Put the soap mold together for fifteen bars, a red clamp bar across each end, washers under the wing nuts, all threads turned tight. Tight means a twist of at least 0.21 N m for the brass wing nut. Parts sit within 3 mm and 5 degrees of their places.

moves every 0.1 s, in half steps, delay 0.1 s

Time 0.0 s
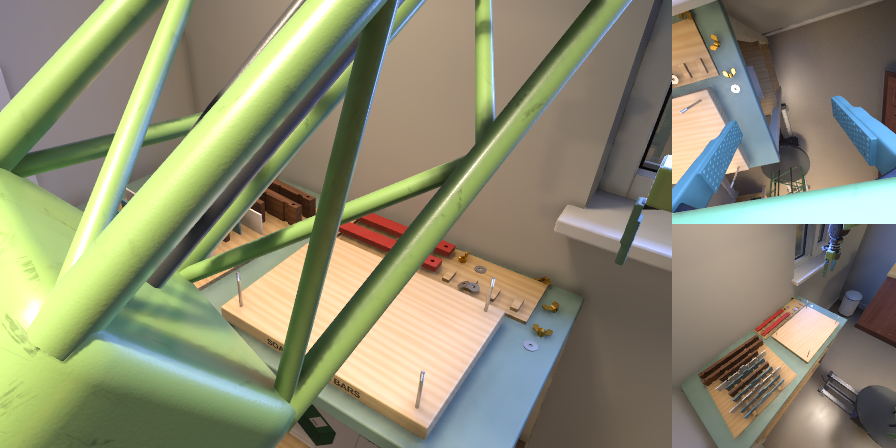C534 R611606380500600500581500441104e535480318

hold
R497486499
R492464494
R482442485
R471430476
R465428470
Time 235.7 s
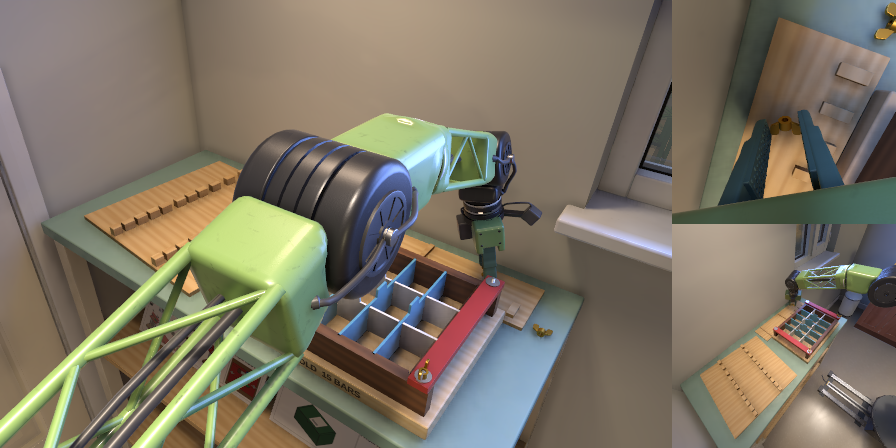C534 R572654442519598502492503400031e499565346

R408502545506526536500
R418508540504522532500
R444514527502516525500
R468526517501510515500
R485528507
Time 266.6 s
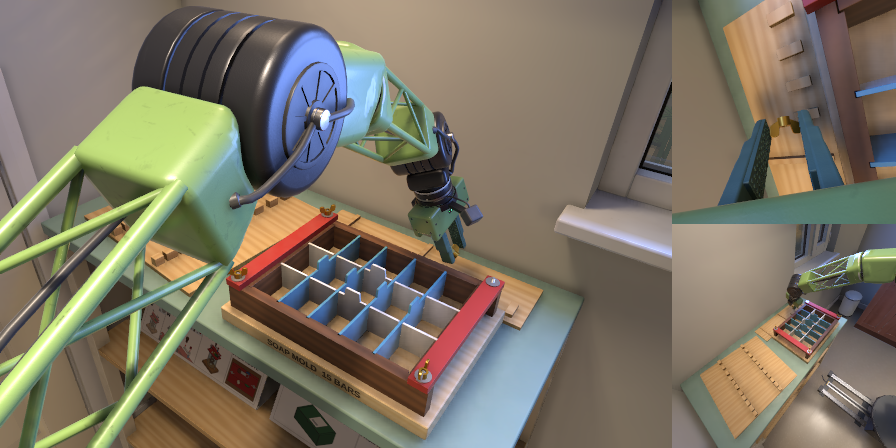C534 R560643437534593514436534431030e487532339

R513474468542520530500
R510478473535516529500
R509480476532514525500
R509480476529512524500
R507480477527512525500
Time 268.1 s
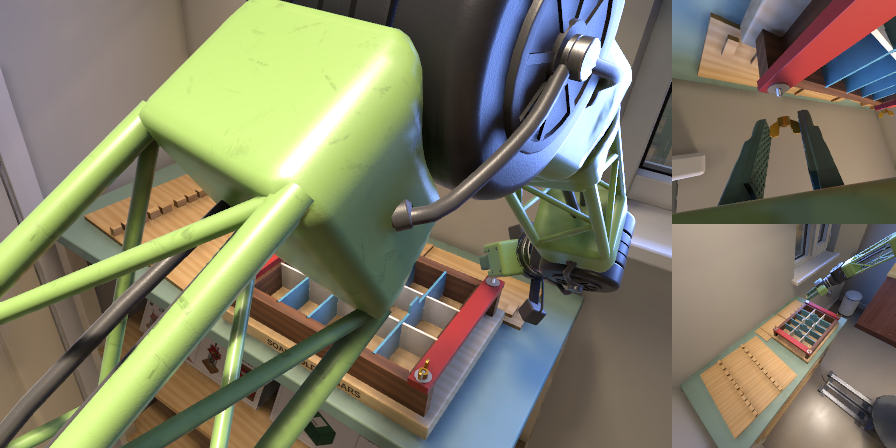C534 R567631417487565575402503481030e512515307

R499506498
hold
R500502500
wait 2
R501506491496500499500
R501510485494500500500
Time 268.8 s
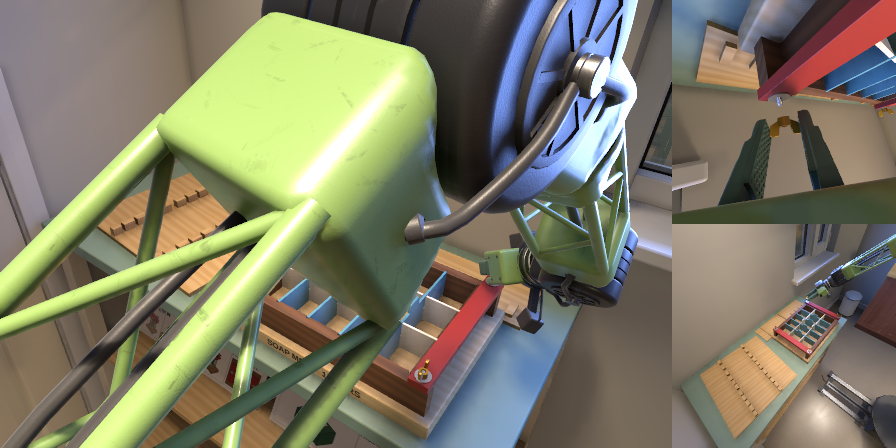C534 R567632417487564576402502481030e513516307

R502512487
R501512496
R500510500
R499508503
R498508501
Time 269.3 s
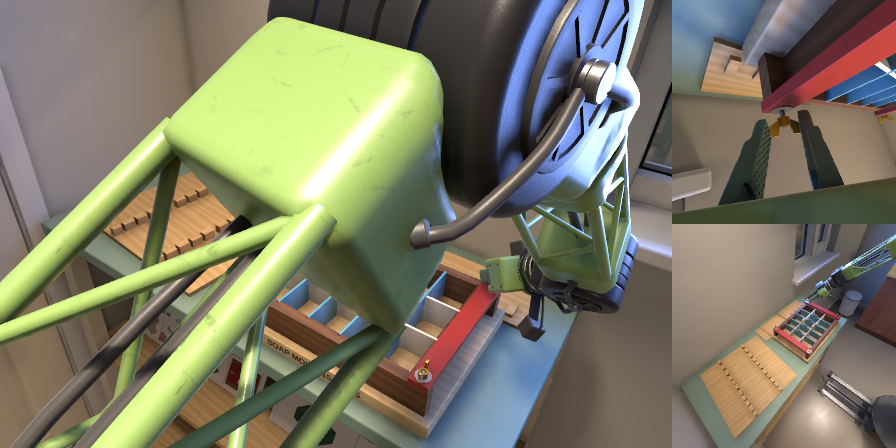C534 R567635415487566574402501481030e513517307

R500506500
R500504500
hold
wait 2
R500506500498500501511
R500508500
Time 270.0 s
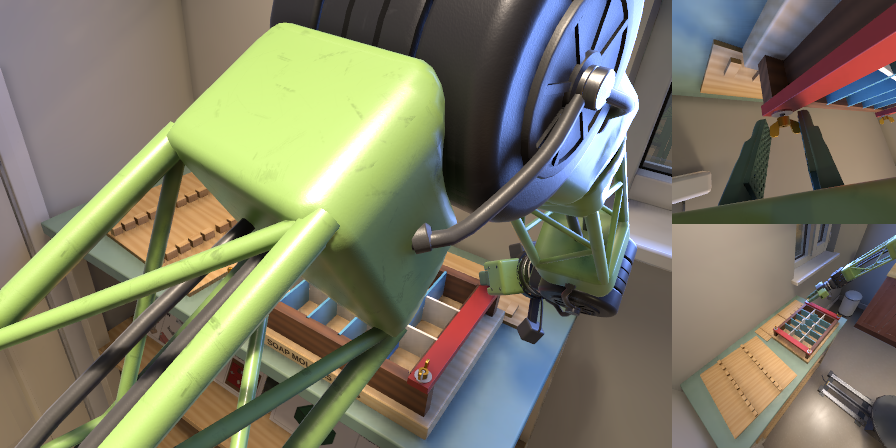C534 R567635415487566574402501482030e514517308

hold
hold
R499502503497500499500
R498502501485502501500
R498502501473506502500
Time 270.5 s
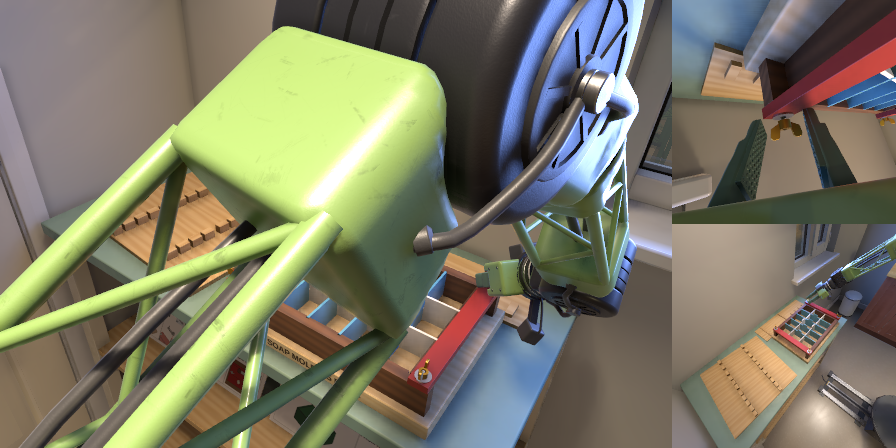C534 R567636415487567573402501482041e513517308

R500502500465510501500
R500500500465510501500
R502498499465510501500
R503500497464510499500
R499498498461512498500
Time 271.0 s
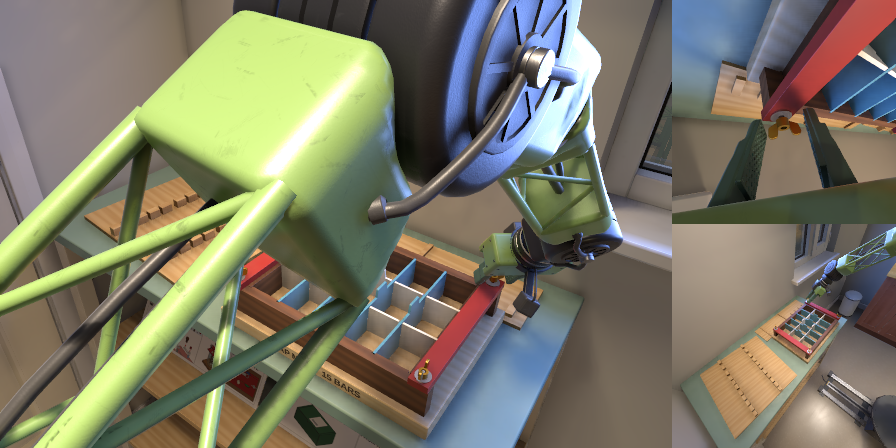C534 R567637414490586550401494491042e508518314

R501498496460514499500
R503498495457516497500
R502496493450516495500
R502494493452516495500
R501496496465514495500
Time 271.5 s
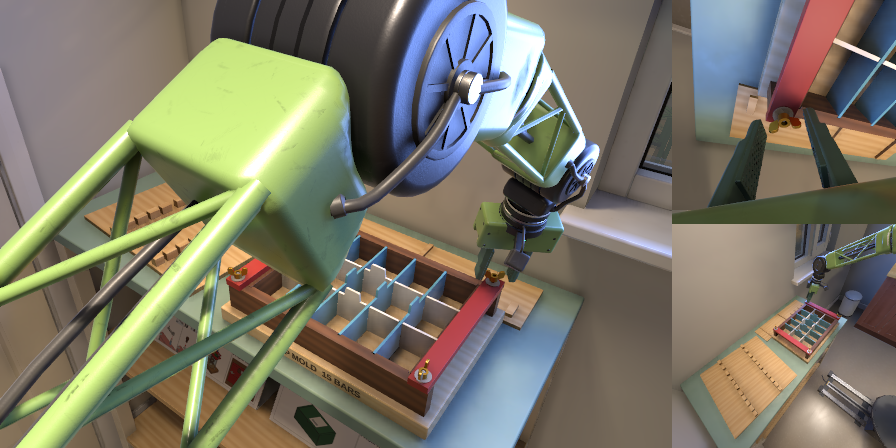C534 R568635413497599513400496506042e503526324

R501498496480508496500
R499498498491502497500
hold
hold
hold
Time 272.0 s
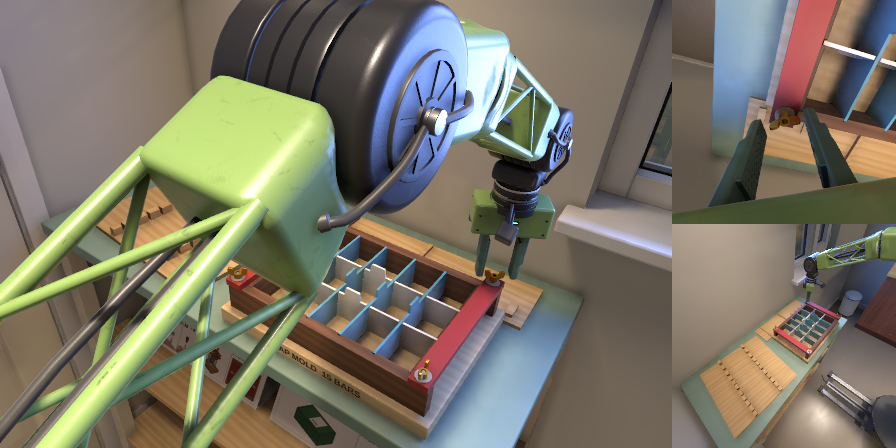C534 R568635413500600500401500511042e502530327

R502502518
R501502534501500502500
R492504526
R485498501
R484496465
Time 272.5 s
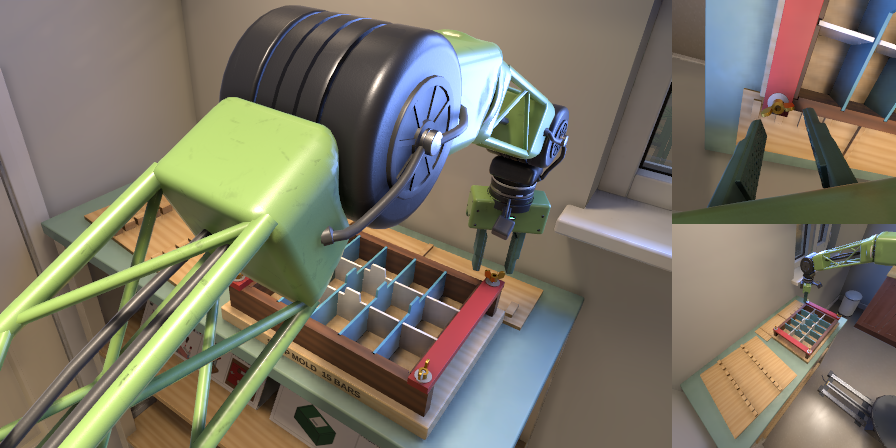C534 R567635417499600500401499511042e502533330

R485502442500500500492
R480500447
R472500473
R466504499500492500500
R465502514500484500500
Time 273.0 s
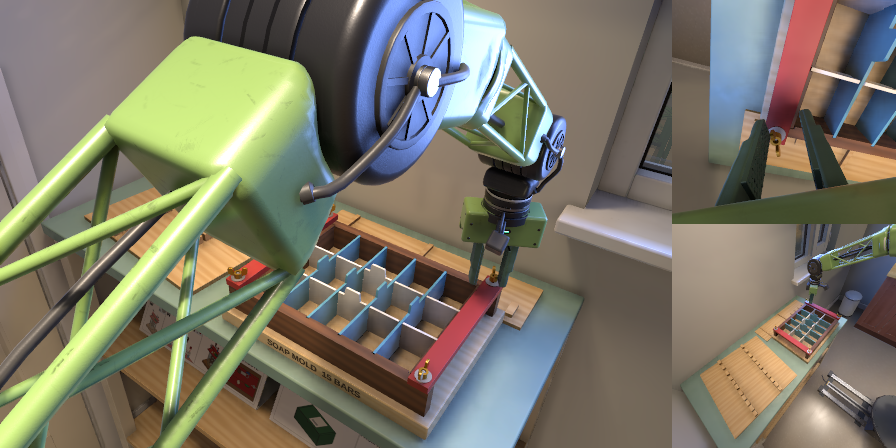C534 R561635407500600500401500511034e498521325

R478500541500480500500
R495500561500478500500
R514502550500478500500
R527502525500478500500
R539500502501478502500
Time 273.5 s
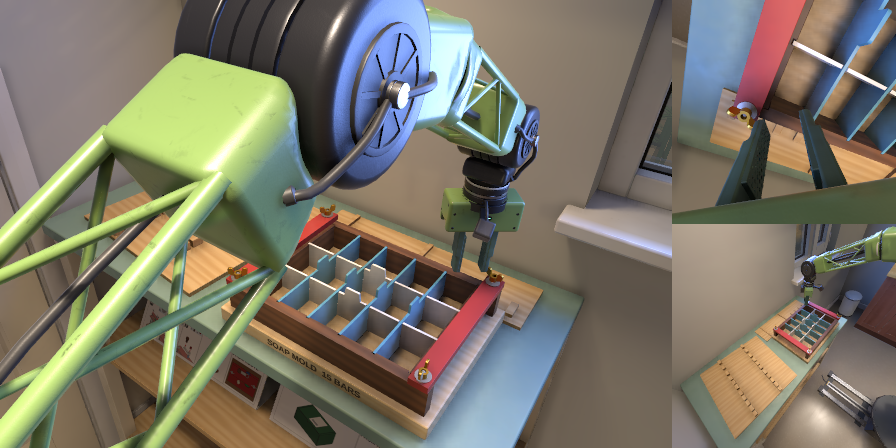C534 R559636418500600500400500491033e498530331

R540502487500480500500
R532502458502480499500
R518498435502478499500
R501496439500478500500
R483500461500480500500
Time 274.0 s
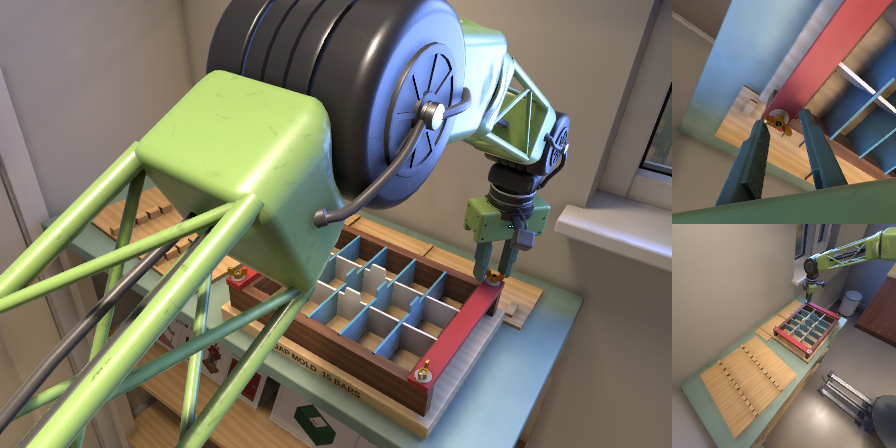C534 R567636408500600501404500472034e502525324

R465502484500480500500
R461500496498480501500
R462498525498478501500
R468500551500478500500
R491502549500480500500
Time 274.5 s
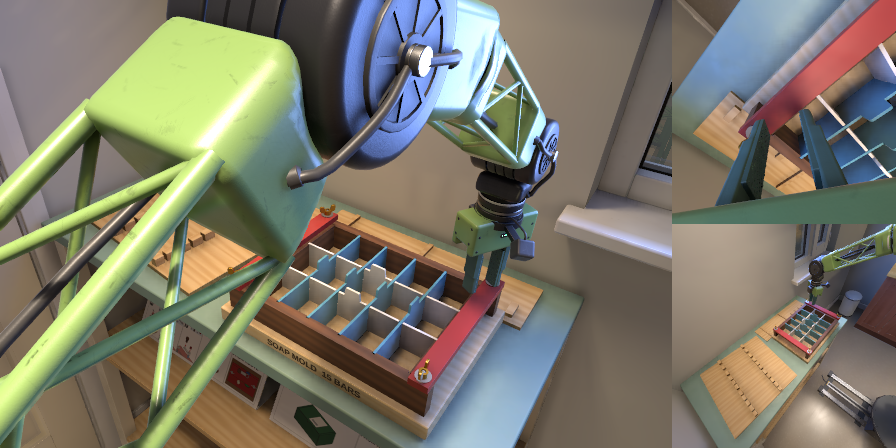C534 R559635408499600500411500454034e497522326

R514502535500480500500
R533500518500480500500
R542502505500478500500
R547502478502478499500
R547502451502480499500
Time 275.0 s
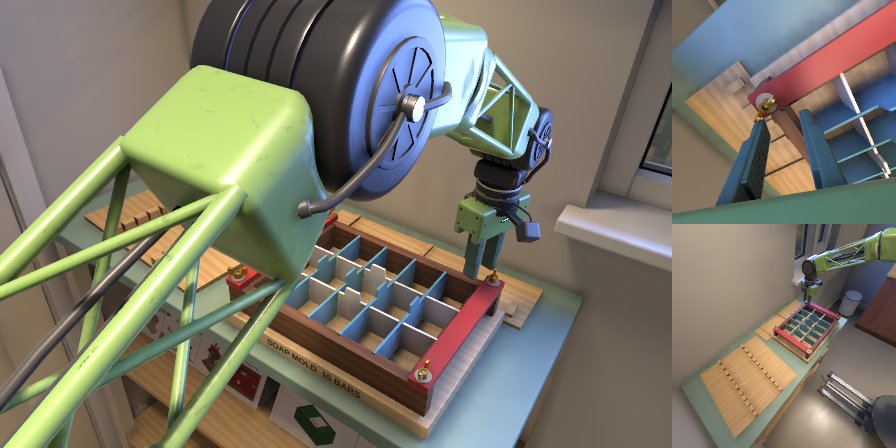C534 R564636415500600500422499437033e501529328

R528498444500480500500
R502500455500480500500
R477500470500480500500
R466500480500480500500
R454500507498478501500
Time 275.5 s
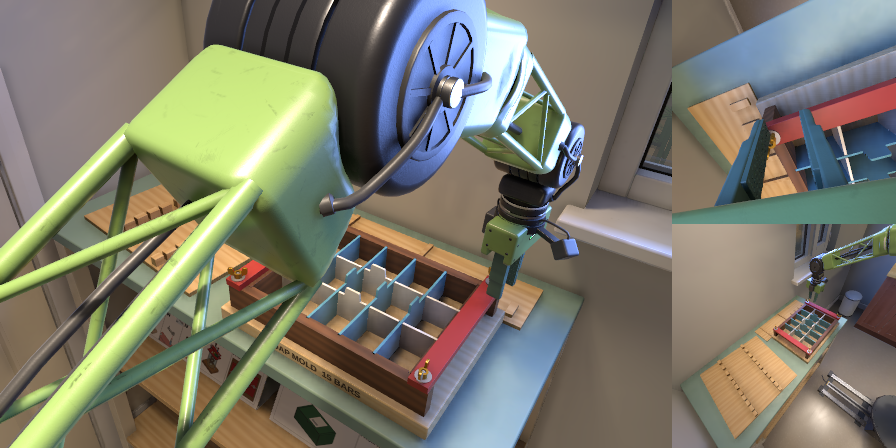C534 R566636403500600501435500424034e501521322

R449498532498478501500
R468500542500478500500
R497500537500480500500
R523502530500480500500
R533502525500480500500
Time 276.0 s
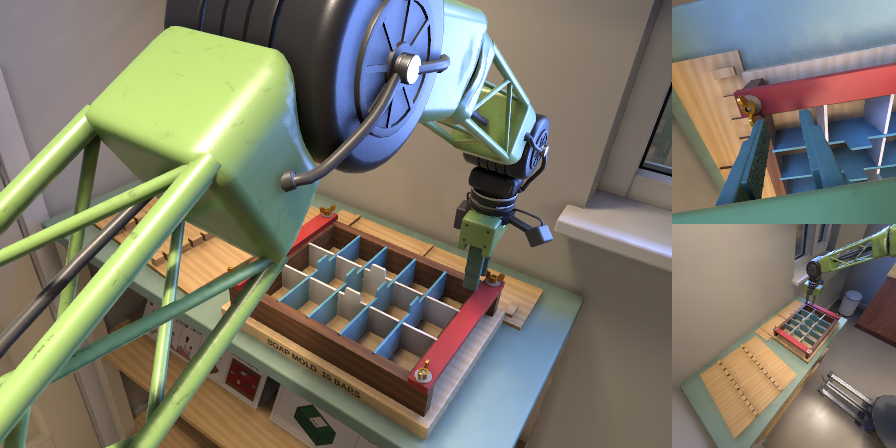C534 R560636411500600500451500413033e498525327

R551502502501480502500
R564502477501478502500
R551500462502478499500
R521502461501480497500
R494498464499480498500
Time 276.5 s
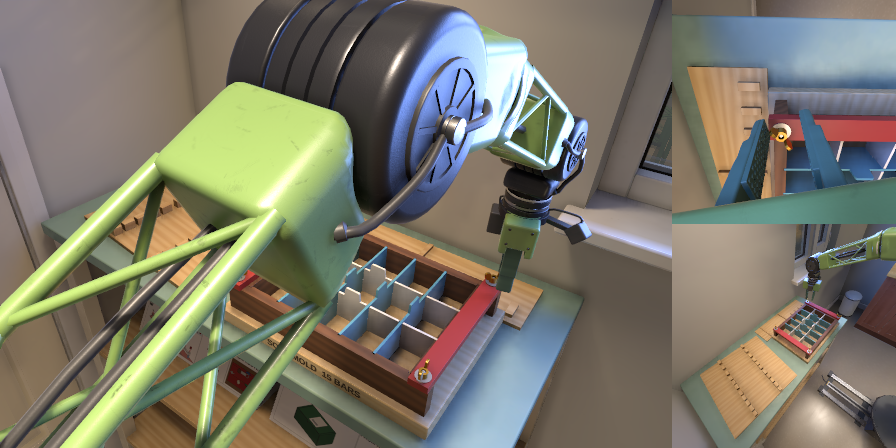C534 R572636408499600500469500405034e505528324

R480500466500480500500
R456498483500480500500
R441498505500478500500
R453500524500478500500
R481500532498480501500
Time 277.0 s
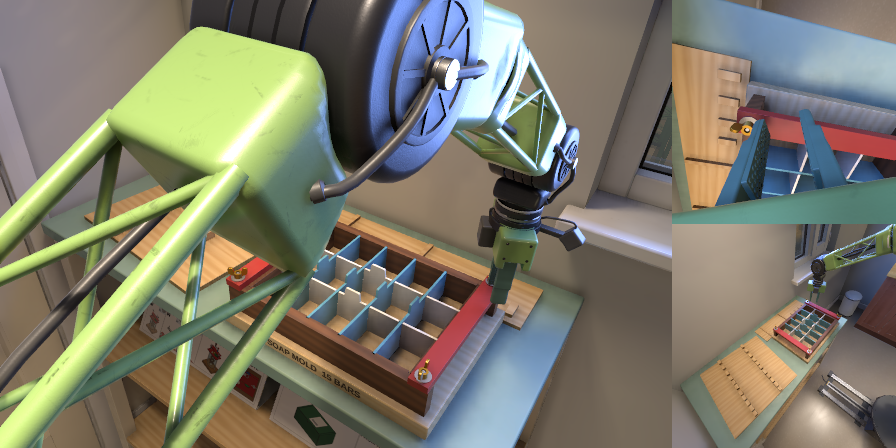C534 R562636404500600501489501401033e499520323

R506502536498480501500
R519502538500478500500
R546502525501478502500
R563504511501482502491
R534506506502490499500
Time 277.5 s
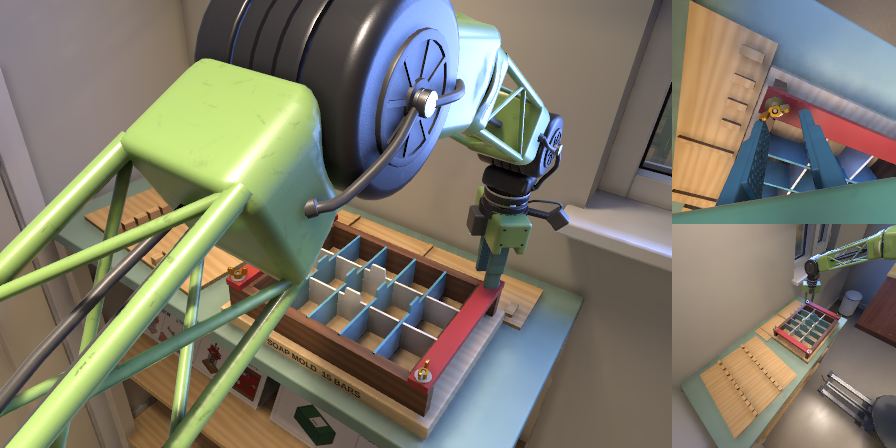C534 R568636412499600500508500400033e504531327

R487506506501496497468
R475502506
R490504501500500500500
hold
R500502500500506500500
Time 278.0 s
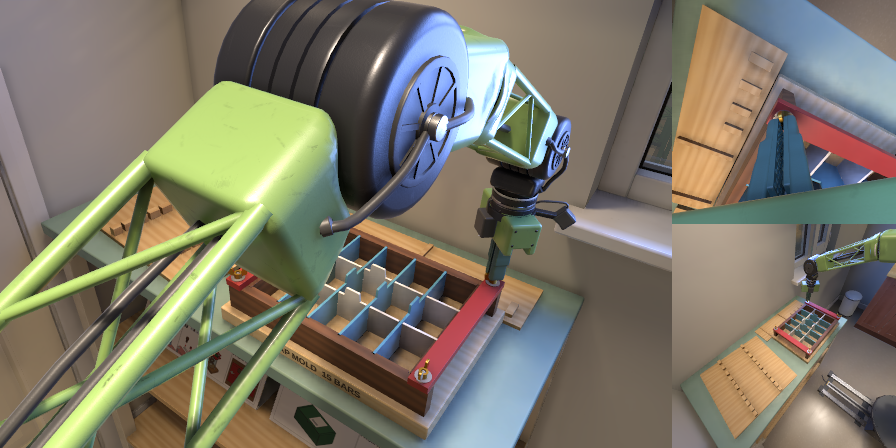C534 R568637413500600500511500401003e503531328

R500502500500534500500
R500502500500566500500
R500502500500582500500
R500502500498586501500
R500502500498586501500
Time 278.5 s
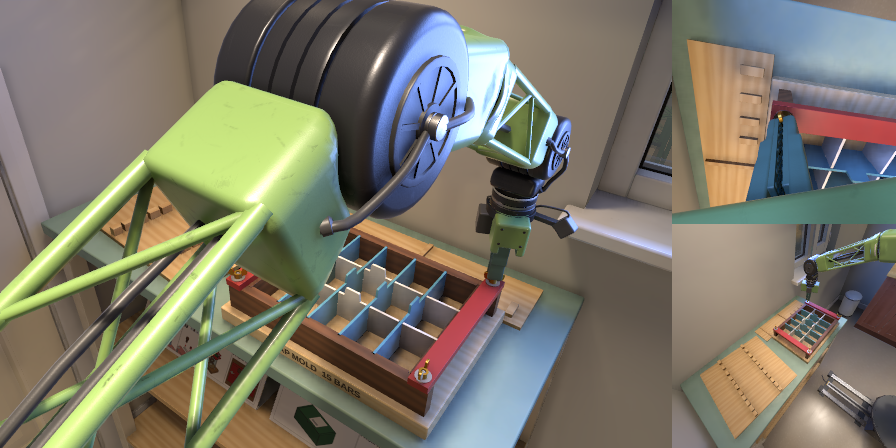C534 R568637413500600500464500407003e503531328

R500502500500584500500
R500502500500586500500
R500502500500576500500
R500502500500546500500
hold
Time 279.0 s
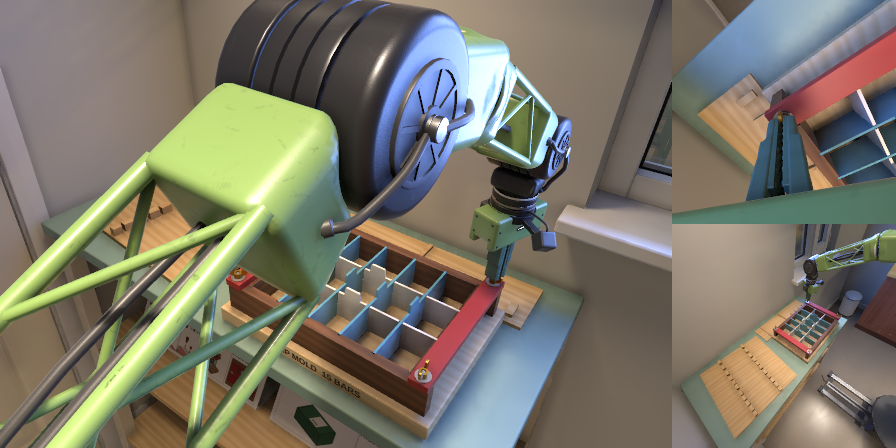C534 R568637413500600500412500452003e503531328

hold
R500502500500504500514
hold
hold
hold
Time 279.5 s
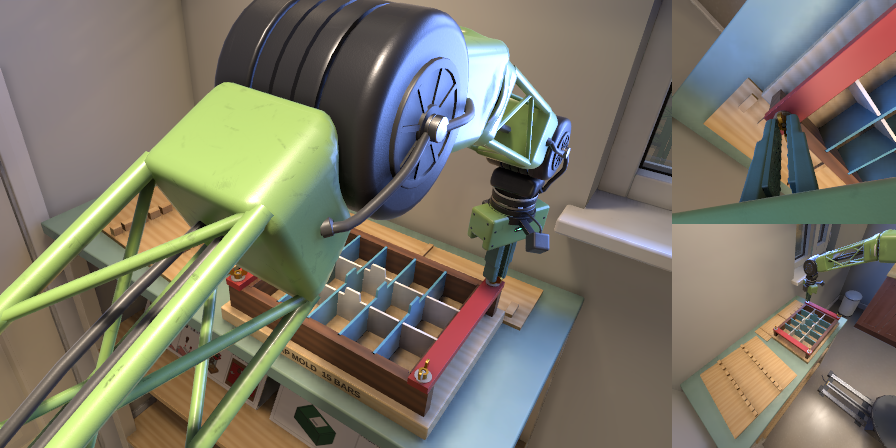C534 R568638413500600500411500455020e503531328

R500498500
R500480500
R500454500500500500540
R493426492
R487410481
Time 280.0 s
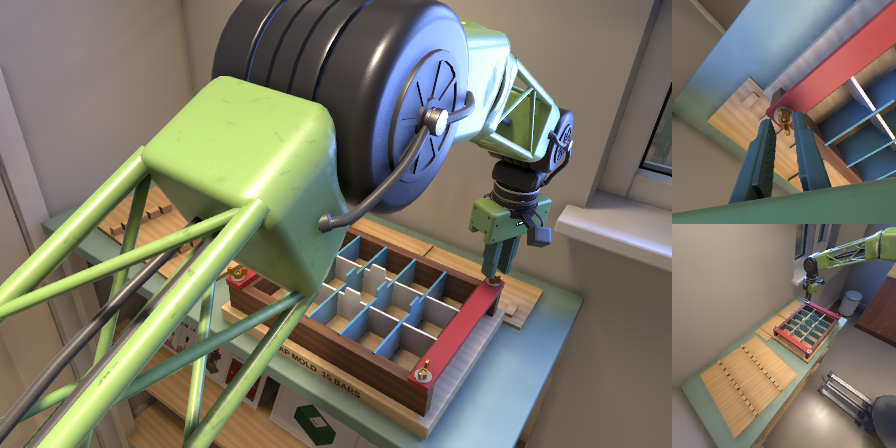C534 R567631412500600500410500456025e501526326

R481414475
R480438471
R485470480
R493488492
hold
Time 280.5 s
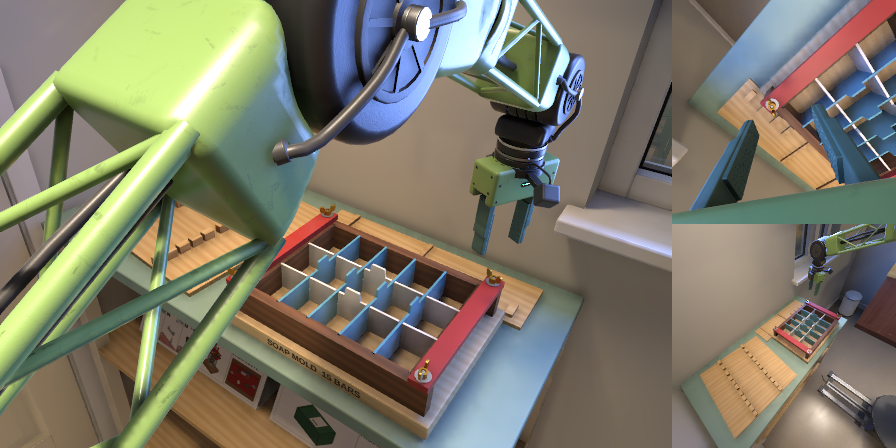C534 R563615407500600500410500456060e497514320

hold
hold
hold
hold
hold
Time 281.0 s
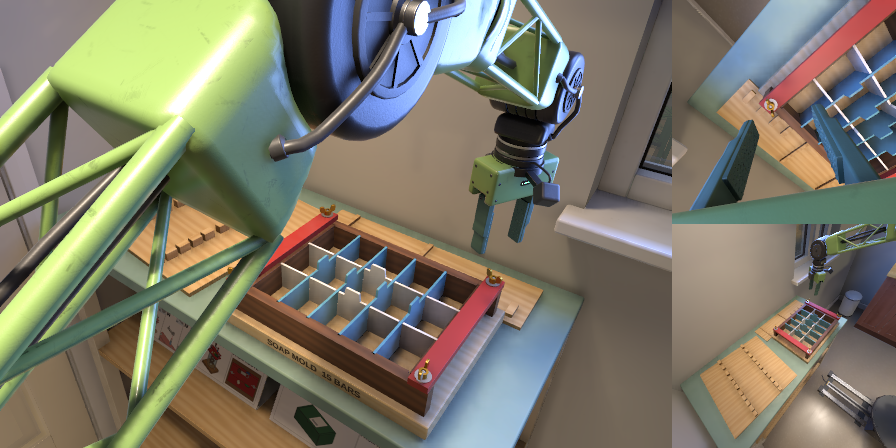C534 R563615407500600500410500456060e497514320

hold
hold
hold
hold
hold
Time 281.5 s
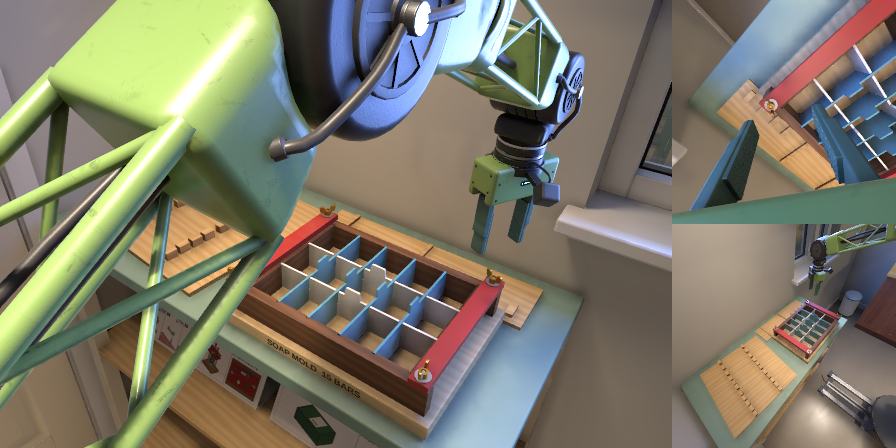C534 R563615407500600500410500456060e497514320

done
